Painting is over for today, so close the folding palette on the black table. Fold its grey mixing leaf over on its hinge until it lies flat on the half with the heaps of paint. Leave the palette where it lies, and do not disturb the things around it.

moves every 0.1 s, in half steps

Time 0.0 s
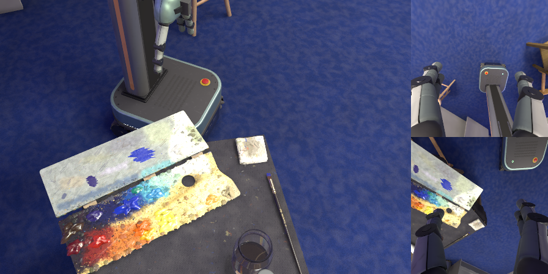C554 R485653425500600500540500592126t500425646i512574647m488574647e423545432 L610653567500600500460500408126t500575645i512426647m488426647e537605599

R497496503t500501500i500499500m500499500 L499498503
R503500509499508496500t500509500i500491500m500491500
R511504519494522489500t500512500i500488500m500488500
R515506524491530486500t500511500i500489500m500489500
R514506523490532484500t500508499i500490499m500490499
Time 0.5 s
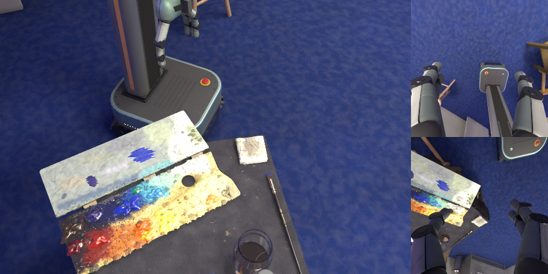C554 R488655429507600495555500584106t500438646i512561647m488561647e421547433 L610653567500600500460500408126t500575645i512426647m488426647e538605599

R513504519490534484500t500506500i500489500m500489500
R510500516490532484500t500506500i500489500m500489500
R508500512490532484500t500506500i500488500m500488500
R505500509490532484500t500507500i500489500m500489500
R505500507492532484500t500508500i500489500m500489500
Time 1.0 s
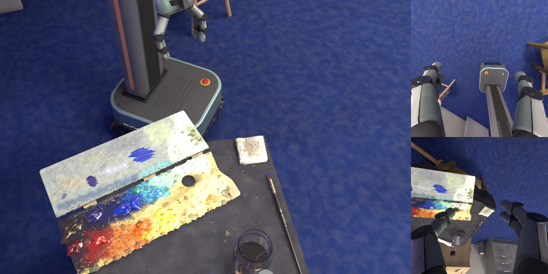C554 R491655431518597482577497563080t500447646i512544647m488544647e417551436 L610653567500600500460500408126t500575645i512426647m488426647e538605599

R502500506492532484500t500508500i500488500m500488500
R500500506492532484500t500509500i500488500m500488500
R498498507493532481500t500509500i500490500m500490500
R498498505493530479500t500509500i500495500m500495500
R498498505493530481500t500511500i500497500m500497500
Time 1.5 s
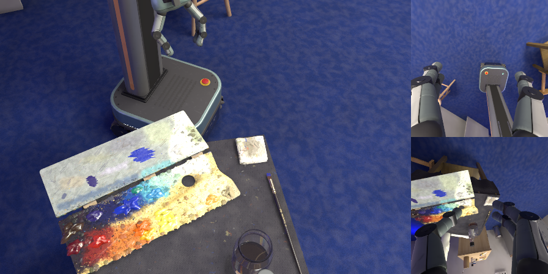C554 R492656431527591469591486539054t500460646i512531647m488531647e412556440 L610653567500600500460500408126t500575645i512426647m488426647e538605599

R497498503495530480500t500508500
R497498503495528479500t500512498i500489498m500489498
R497498503495528479500t500504500i500499500m500499500
R497496503496528478500t500511497i500493498m500493498
R495496504496528476500t500499501i500504501m500504501
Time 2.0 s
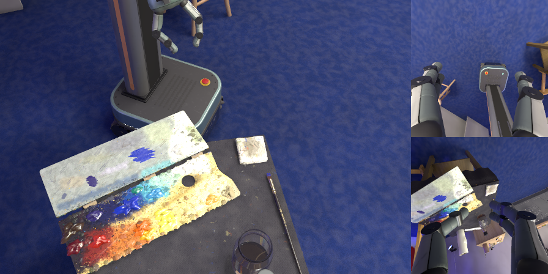C554 R492656431535584458594468514034t500474644i512524646m488524646e405564448 L610653567500600500460500408126t500575645i512426647m488426647e538605599

R495496504496528476500
R496496506495528479500t500496501
R496496506495528479500i500502500m500502500
R498496505496528478500
R498498505496528478500
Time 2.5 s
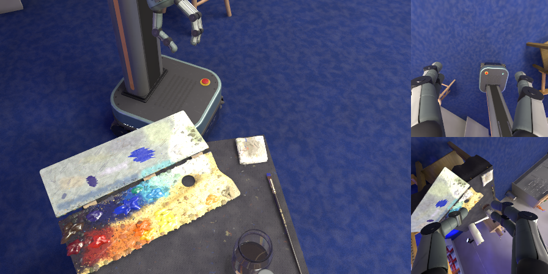C554 R491655432538574445586449491042t500470645i512529647m488529647e398574463 L610653567500600500460500408126t500575645i512426647m488426647e538605599

R498498505497520484500
R498498505499510492500
hold
hold
hold
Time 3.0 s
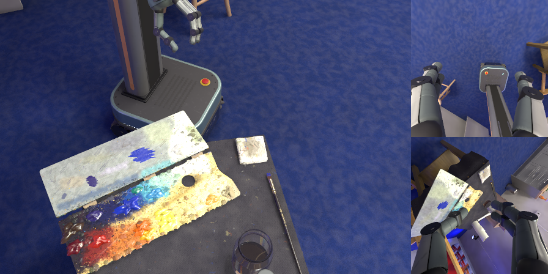C554 R491655432538571441582444486042t500470645i512529647m488529647e397579469 L610653567500600500460500408126t500575645i512426647m488426647e538605599

hold
hold
R497496503
R497496503
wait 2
R499500503 L499500503
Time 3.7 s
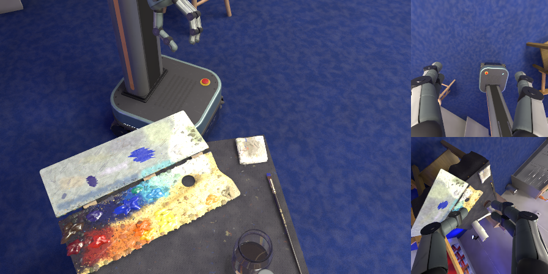C554 R491655432538572442582444486042t500470645i512529647m488529647e397578469 L610653567500600500460500408126t500575645i512426647m488426647e538605599

R499506503e499512504 L499506503e500508500
R499516503e499522503 L499518503e500520500
R499530503e500534500 L499532503e500532500
R499542503e500546506 L499542503e500540500
R499550503e501554515 L499550503e500542500
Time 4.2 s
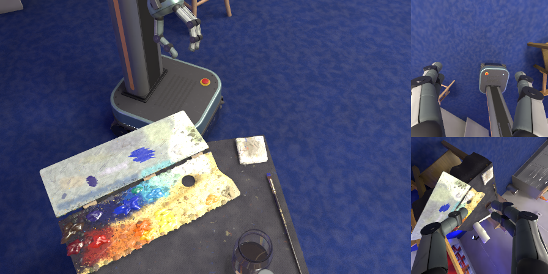C554 R491660432538572441582445486042t500470645i512529647m488529647e397585470 L610659567500600500460500408126t500575645i512426647m488426647e538611599

R499546503e500550511 L499548503e500542500
R499536503e501542502 L499538503e500540500
R498536501e500540500 L498536501e500540500
R498536501e501538497 L498536501e500540500
R499536503e499540498 L498536501e502540499
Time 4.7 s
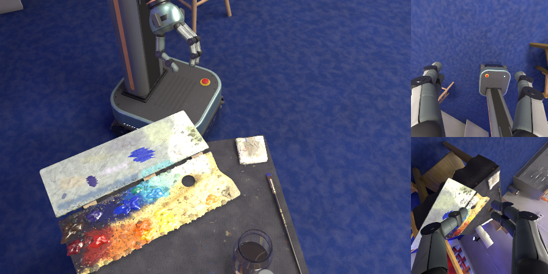C554 R491674432538571441582444486042t500470645i512529647m488529647e397598472 L610672567500600500460500408126t500575645i512426647m488426647e537622599

R499536503e499540498 L499536503e502540499
R499536503e500540500 L499538503e502540499
R499534503e499538498 L499536503e502538499
R498536501e500540500 L499538503e502540499
R498538501e501542502 L499536503e500538500
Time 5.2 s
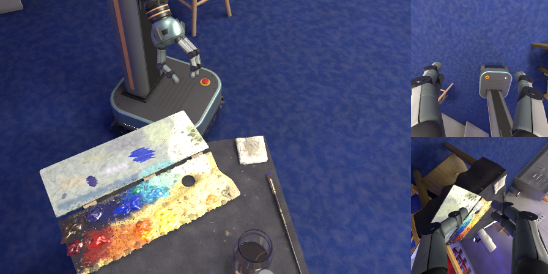C554 R491684432538571441582445486042t500470645i512529647m488529647e397608471 L610683567500600500460500408126t500575645i512426647m488426647e537633599

R499536503e500540500 L499536503e502540499
R501530502e500536494 L501532502e502540499
R500524500e500526483 L500524500e502538499
R498512501e500514487 L498512501e502524499
Re501504496
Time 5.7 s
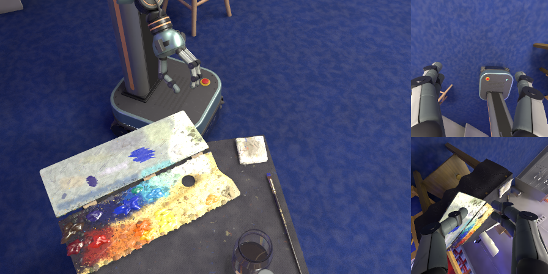C554 R491692432538571441582444486042t500470645i512529647m488529647e397616469 L610690567500600500460500408126t500575645i512426647m488426647e538643599

hold
R497500503
R499500503
hold
R499516504499506496500
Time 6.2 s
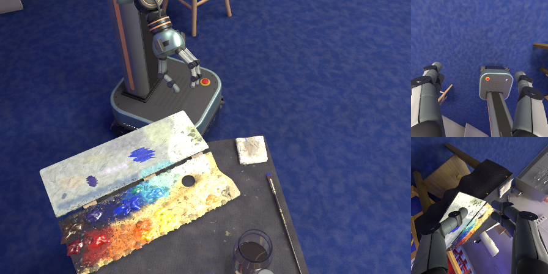C554 R491692432538571442582444486042t500470645i512529647m488529647e397616469 L610690567500600500460500408126t500575645i512426647m488426647e538642599

R498540511496514489500
R497562516494522483500
R498574518495528480500
R501574508495528480500
R502562489496524482500
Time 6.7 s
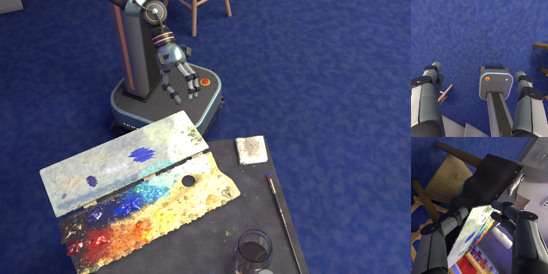C554 R490708435535563431569433473042t500470645i512529647m488529647e403634497 L610690567500600500460500408126t500575645i512426647m488426647e538642599

R503542471497516486500
R503518461
R502502457 L498498501
R503496461
R499488468499502503500
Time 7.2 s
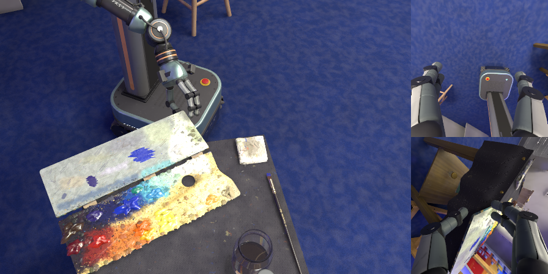C554 R492714425534561428562428469042t500470645i512529647m488529647e409638492 L610690567500600500460500408126t500575645i512426647m488426647e538642599

R497476480495502510500
R495464485490504520500
R493452486487506528500
R496446482485506531500
R498444477486504533500
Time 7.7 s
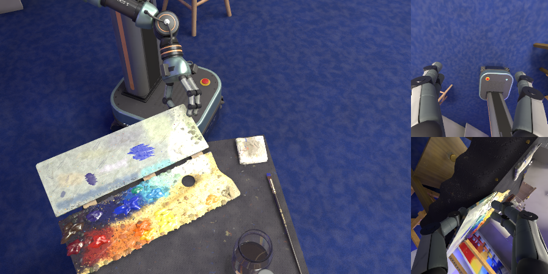C554 R490704419519559422574439472042t500470645i512529647m488529647e410638489 L610690567500600500460500408126t500575645i512426647m488426647e538642599

R503448473487504534500
R506450470489504536500
R511452464492504537500
R514456461492504537500
R516464460494504536500
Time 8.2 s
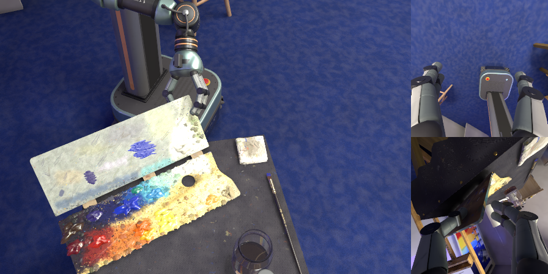C554 R492691410497554416590464474042t500469645i512529647m488529647e420642484 L610690567500600500460500408126t500575645i512426647m488426647e538642599

R519468457496502537500
R524470453498500537500
R526476453500498536500
R528482452503496537500t500501501
R529488451503494537500
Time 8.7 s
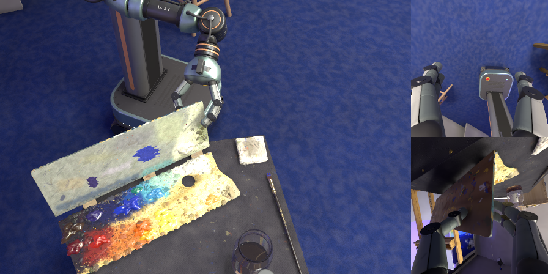C554 R498685397480550416597497475042t500470645i512529647m488529647e437646477 L610690567500600500460500408126t500575645i512426647m488426647e538642599

R529494451504494537500
R528500452506492534500
R528504454508490533500t500500499
R527510456509488533500
R527514456511484532500
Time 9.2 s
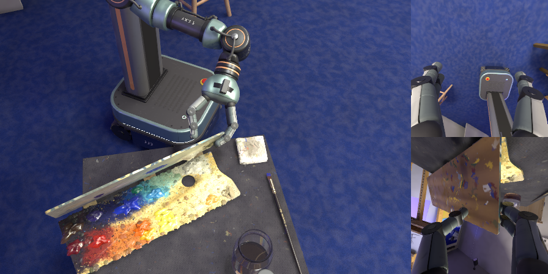C554 R506686383470546416594531484042t500470646i512529647m488529647e455645472 L610690567500600500460500408126t500575645i512426647m488426647e537642599

R524516460511482530500
R521520463510482528500
R520524465512480528500
R518528468511478526500
R515530469511476526500
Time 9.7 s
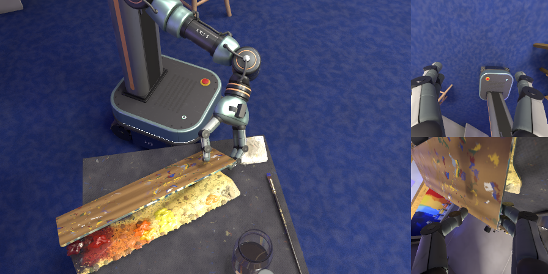C554 R512693373472547416583556504042t500470645i512529647m488529647e467642467 L610690567500600500460500408126t500575645i512426647m488426647e537642599

R513530472512474523500
R510530475512472521500
R508530480510474518500
R505526485510476516500
R505518496506482511500
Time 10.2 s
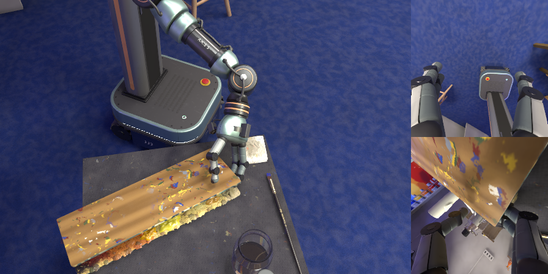C554 R516702366483552416566569529042t500470645i512529647m488529647e472639464 L610690567500600500460500408126t500575645i512426647m488426647e537642599

R508506512
R513500525
R514496529
R514496529
R514496527
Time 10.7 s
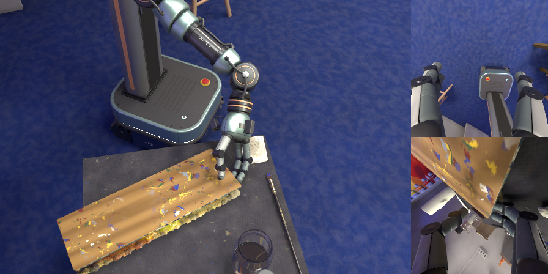C554 R519703371485552416564570532042t500470645i512529647m488529647e472640467 L610690567500600500460500408126t500575645i512426647m488426647e537642599

R512488521
R507476513
R497466499
R485464482
R476474468
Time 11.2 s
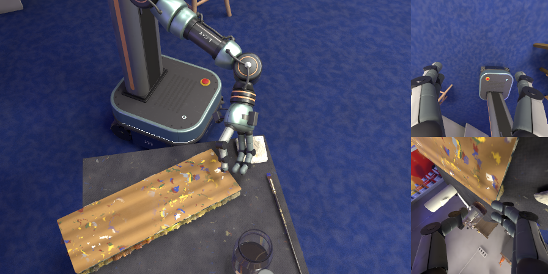C554 R520697372485552416564570532042t500470645i512529647m488529647e469641467 L610690567500600500460500408126t500575645i512426647m488426647e537642599

R474496463
R480512467
R487520481
R493524492
R497522499
